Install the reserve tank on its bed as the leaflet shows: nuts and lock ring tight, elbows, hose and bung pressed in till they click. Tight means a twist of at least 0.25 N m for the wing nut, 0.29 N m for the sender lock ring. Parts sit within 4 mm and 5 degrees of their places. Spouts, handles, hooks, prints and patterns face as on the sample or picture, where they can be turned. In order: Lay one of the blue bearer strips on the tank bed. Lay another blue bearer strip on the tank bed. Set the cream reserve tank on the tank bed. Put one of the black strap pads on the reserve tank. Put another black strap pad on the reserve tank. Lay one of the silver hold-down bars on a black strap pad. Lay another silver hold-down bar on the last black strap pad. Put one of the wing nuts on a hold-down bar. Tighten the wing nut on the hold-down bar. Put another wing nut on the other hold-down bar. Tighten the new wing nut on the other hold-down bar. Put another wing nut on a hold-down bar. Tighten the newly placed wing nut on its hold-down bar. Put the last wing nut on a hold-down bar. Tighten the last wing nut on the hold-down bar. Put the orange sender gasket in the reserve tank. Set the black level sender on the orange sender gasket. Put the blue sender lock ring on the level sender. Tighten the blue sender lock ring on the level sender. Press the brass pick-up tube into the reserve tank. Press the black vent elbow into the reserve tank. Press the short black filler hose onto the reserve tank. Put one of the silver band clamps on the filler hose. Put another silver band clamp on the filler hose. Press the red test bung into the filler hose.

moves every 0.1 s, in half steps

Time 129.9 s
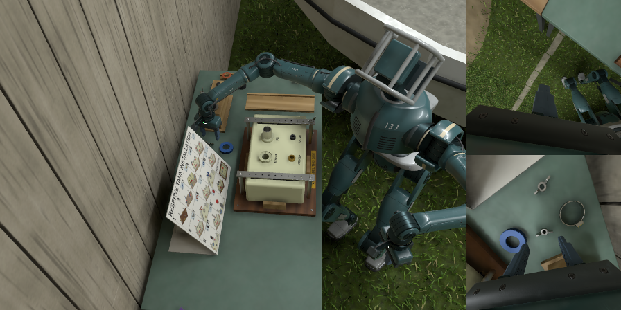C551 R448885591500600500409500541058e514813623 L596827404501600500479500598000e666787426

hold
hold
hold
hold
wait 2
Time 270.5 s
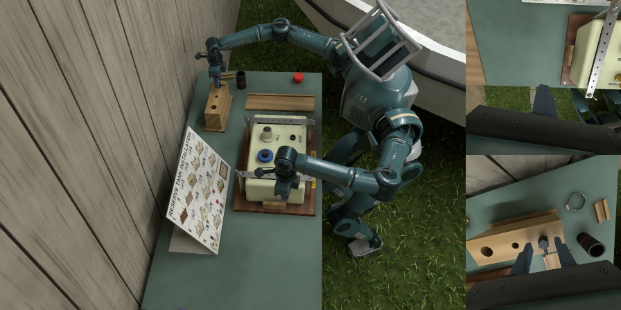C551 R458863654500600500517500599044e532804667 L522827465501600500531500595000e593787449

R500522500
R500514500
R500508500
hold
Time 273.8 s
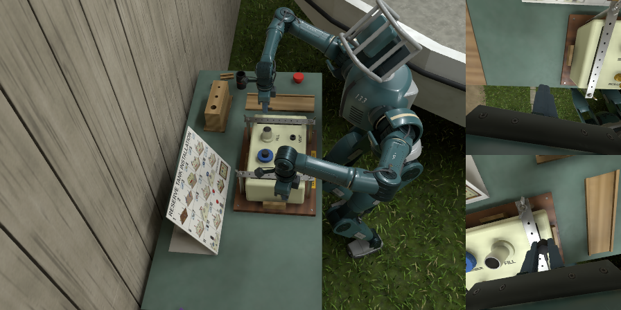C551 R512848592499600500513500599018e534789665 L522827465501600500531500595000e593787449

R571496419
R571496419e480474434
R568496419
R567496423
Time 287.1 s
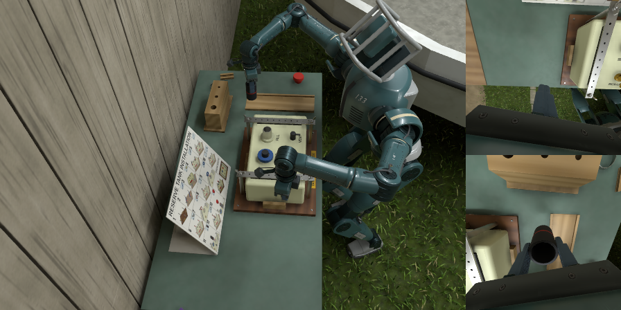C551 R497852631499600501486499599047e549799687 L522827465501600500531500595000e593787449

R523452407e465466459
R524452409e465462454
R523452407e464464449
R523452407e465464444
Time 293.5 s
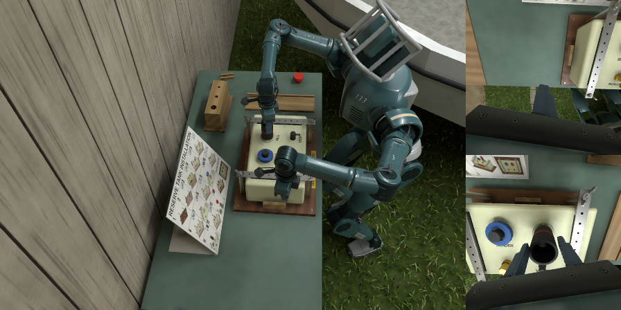C551 R511844565499600500486500599060e526784638 L522827465501600500531500595000e593787449

hold
R500496500
R500482500
R500464500
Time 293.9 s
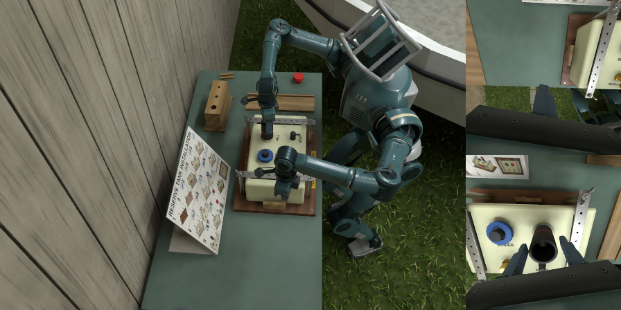C551 R511842565499600500486500599062e526784638 L522827465501600500531500595000e593787449

R500446503
R499436506
R497442515
R494460531499500498510
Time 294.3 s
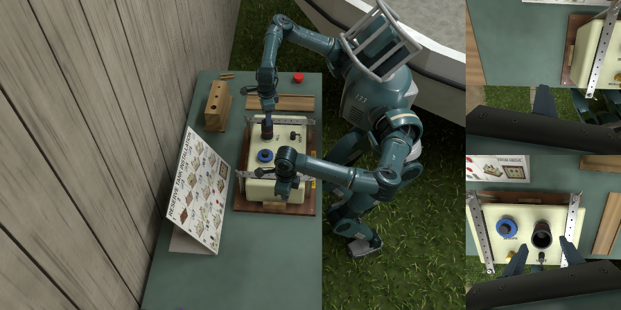C551 R511830567499600500486500599062e529779639 L522827465501600500531500595000e593787449

R490488544
R489508550
R493514542
R494510528
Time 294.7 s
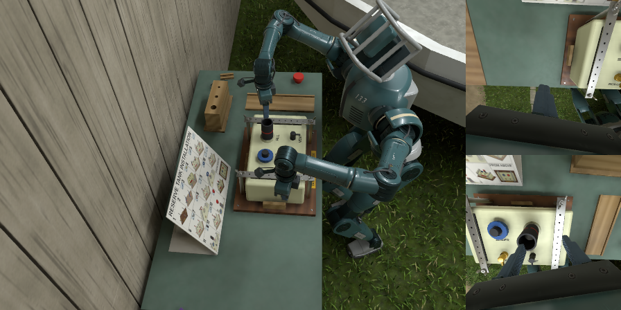C551 R509830576499600499486500599072e530780648 L522827466501600500531500595000e593787449

hold
hold
hold
B500500502
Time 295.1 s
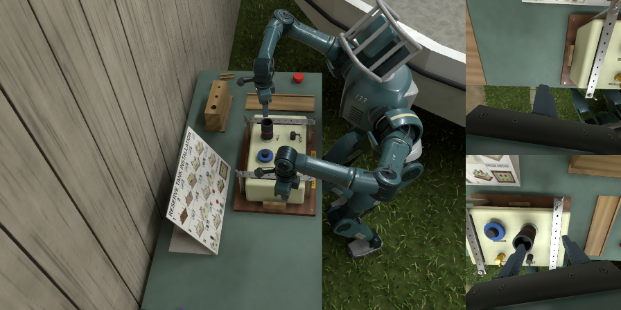C551 R508830577499600500486500599072e530781649 L522827465501600500530500595000e593787449

B499501511
B498502525
R502500499 B496502540
B495503552
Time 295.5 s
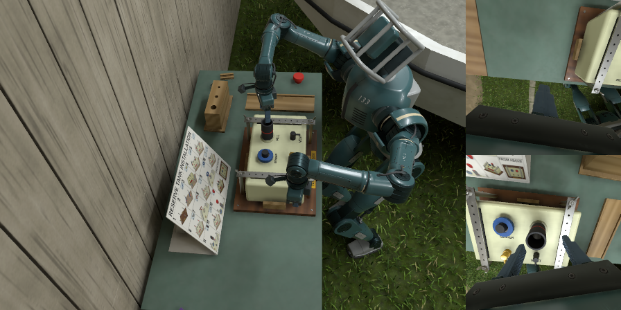C551 R509830569500600500480500598072e526781642 L531827459501600500524500597000e603787447

B494504562
B493504568
B493504573
B493504573
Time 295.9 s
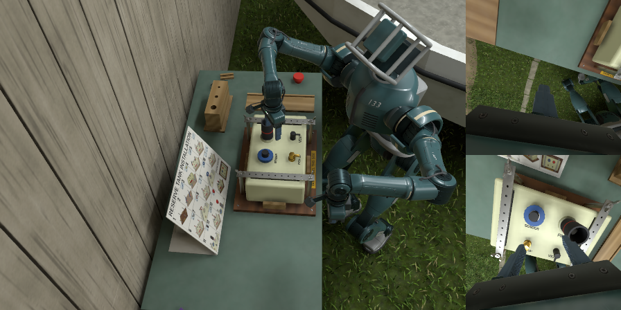C551 R517830543500600500458500591072e518781621 L563827440501600500501500600000e632787445

B493504571
B494504565
B495503557
B496502545
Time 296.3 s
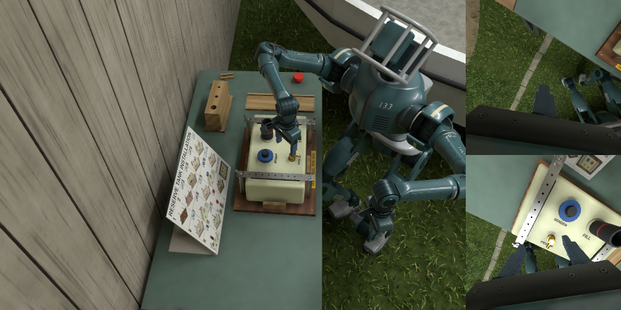C551 R528830523500600500442500581072e514781598 L592828430500600500483500599000e660787448

B497502531
B498501517
hold
R498500501500500500500
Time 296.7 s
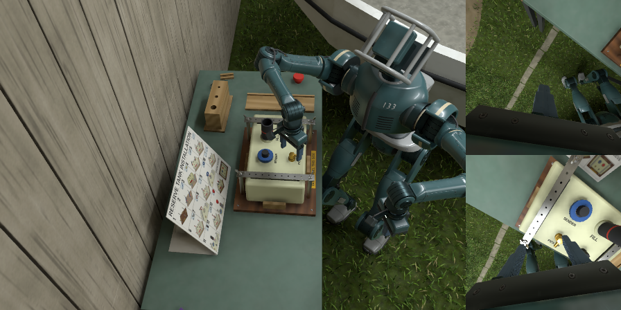C551 R531830519500600500438500579072e513781591 L599827429500600500479500598000e669787450

hold
hold
hold
hold
R492500509500504500500
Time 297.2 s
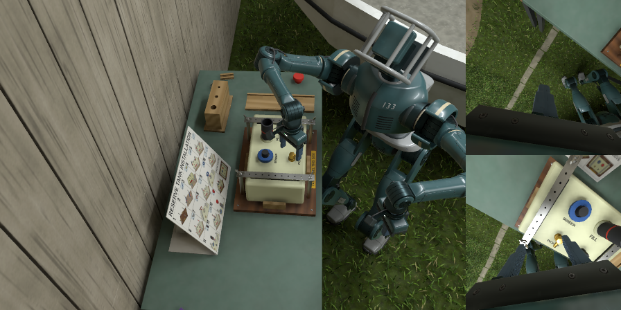C551 R531830519500600500439500579072e514781592 L599827429501600500479500598000e669787450

R484500521500510500500
R469502541503516500500
R457502558503524500500
R445502572503530500500
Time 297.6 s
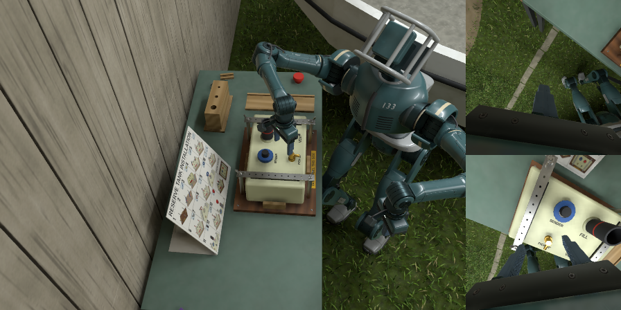C551 R523830529500600501451499587072e512782600 L599827429501600500479500598000e669787450

R439502583503534500500
R435502588504536502500
R436502590504536502500
R441502589506536501500e507514579
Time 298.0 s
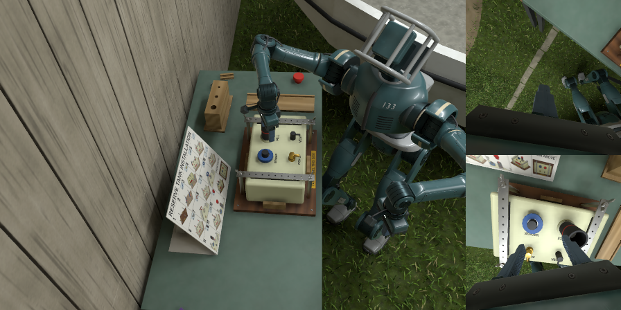C551 R511831545499600503472497596072e510786618 L599827429501600500479500598000e669787450

R440502592506536501500
R440504592505536503500
R443508592505536503500
R446512592505536503500
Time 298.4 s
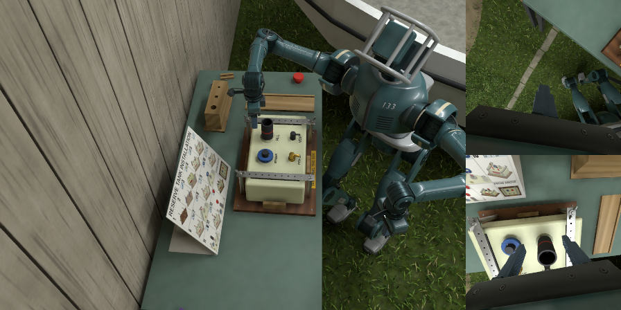C551 R497832567500600506502494600072e513791634 L599827429501600500479500598000e669787450

R446518592503536503500
R449522593503536503500
R449522593505536503500
R452522593505536503500
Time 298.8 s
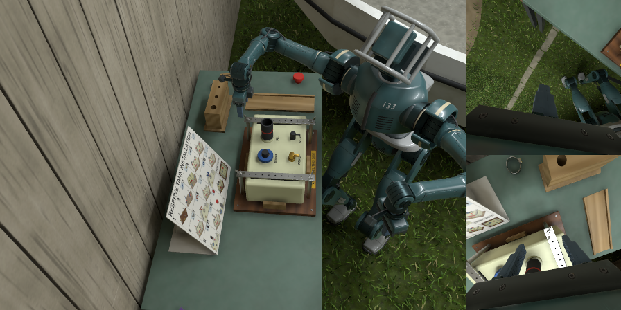C551 R486837587500600509529492595072e517799647 L599827429501600500479500598000e669787450

R453522595504536505500
R454522596504536505500
R454522596504536505500
R457524596505534503500
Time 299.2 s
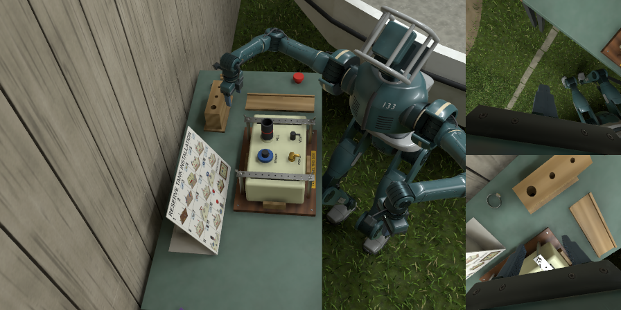C551 R476842608500599511554491584072e523807656 L599827429501600500479500598000e669787450

R460524597507534505500
R460522597505536506500
R461520598503536507500
R462522600503534507500
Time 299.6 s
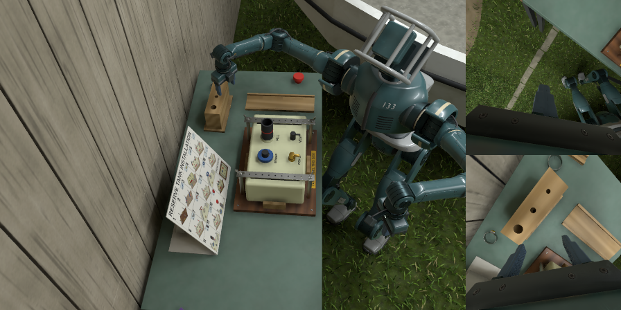C551 R468847629499599514574491566072e528811662 L599827429501600500479500598000e669787450

R465522600505534506500
R465522600504536505500e512514508
R467522599503536507500e508512504
R468522600503534507500e507510502
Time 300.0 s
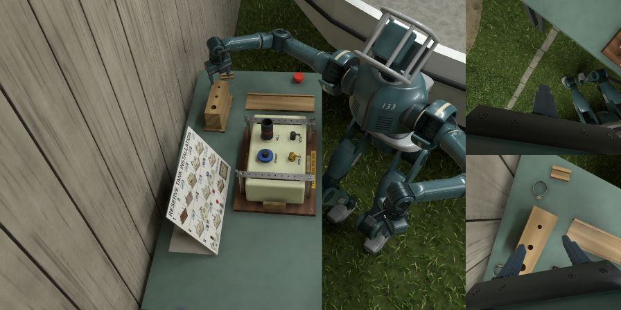C551 R461852651500599516589493544072e530814664 L599827429501600500479500598000e669788450

R470522599503534507500
R471530595505532506500
R475538590505530506500
R479552579505526506500
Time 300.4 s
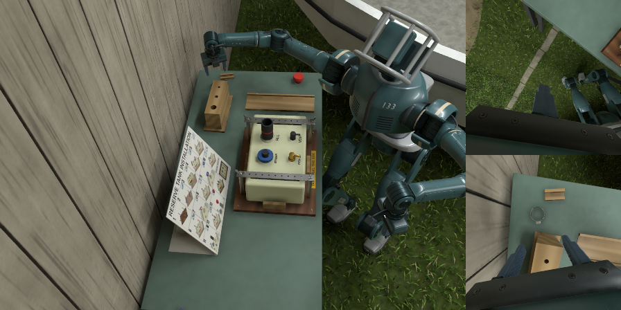C551 R455859671500598518598496522072e530814664 L599827429501600500479500598000e669787450

R482568566502522506500
R484584554501518504500
R486590547501516504500
R489584540503514503500
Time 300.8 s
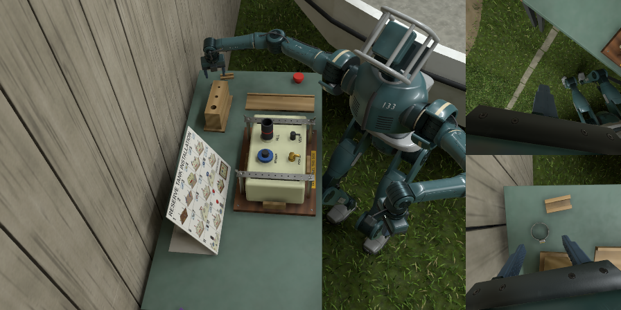C551 R452877683500598520600498508072e526813660 L599827429501600500479500598000e669787450

R491572533503514503500
R495552522
R497534513500502503500
R498516504
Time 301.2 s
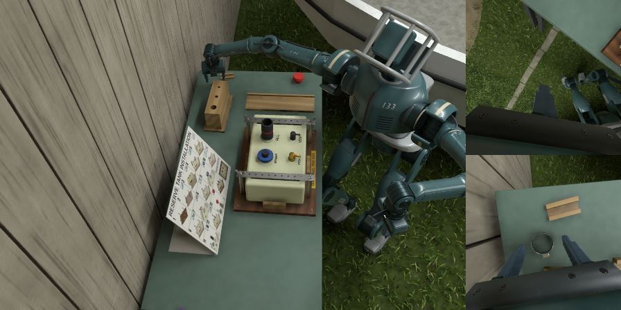C551 R451887687499598520600500503072e521814654 L599827429501600500479500598000e669787450

hold
hold
R500500500
hold
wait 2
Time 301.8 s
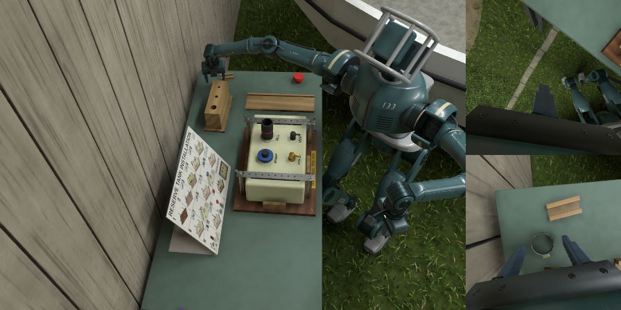C551 R451887687499598520600500503072e520814653 L599827429501600500479500598000e669787450

R499506498
R496512495500498500500
R495520494500494500500
R497526493500492500500
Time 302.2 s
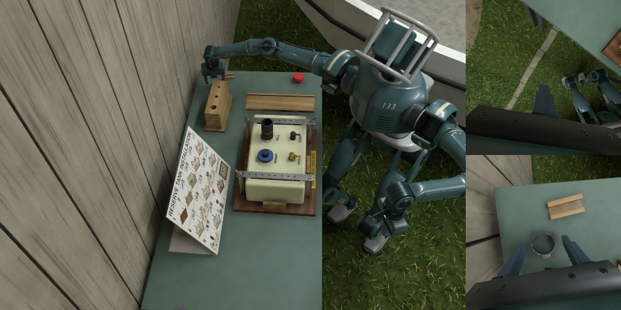C551 R451890686499598520600500505072e519815652 L599827429501600500479500598000e669787450

R498528494
R497524497
R499516498
R499508498
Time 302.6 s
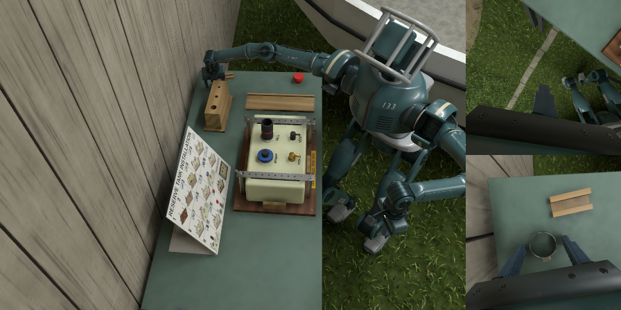C551 R450895685498598520600500507072e518818649 L599827429501600500479500598000e669787450

hold
R500502500
hold
R500500500500500500474
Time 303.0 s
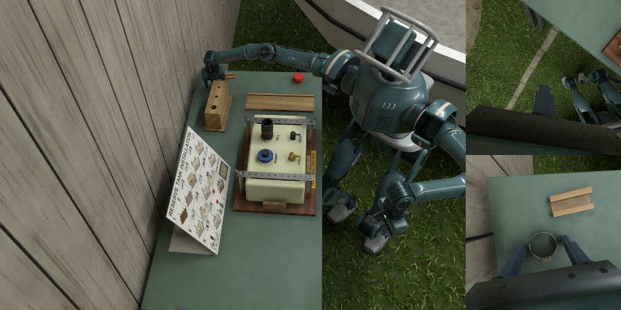C551 R450895685498598520600500507072e518818649 L599827429501600500479500598000e669787450

hold
hold
hold
hold
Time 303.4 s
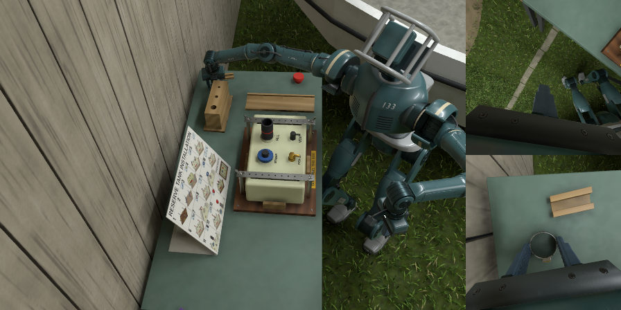C551 R450895685498598520600500507052e518818649 L599827429501600500479500598000e669787450

hold
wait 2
R500488500
R500472500
R502448499
